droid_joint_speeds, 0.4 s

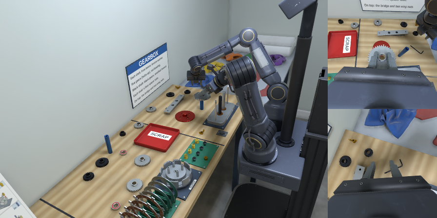R joints -6 37 15 86 -65 76 -70, 557 -235 108, 22 -51 -83, -92 -40 0, 42. L joints -11 13 44 124 -77 53 -90, 407 17 193, 74 -9 -67, -13 -99 0, 25. Torso joints 455. Base. Camera -97 1165 860, 47 -71 -52, -86 -51 -9

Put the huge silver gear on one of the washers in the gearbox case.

[0.26, 0.02, 0.05, -0.03, -0.19, -0.52, -0.69, 0.62, -0.54, 0.39, 0.15, -0.23, -0.02, 0.34, 0.14, 1.00, 0.000, 0.000, 0.000, 0.000]
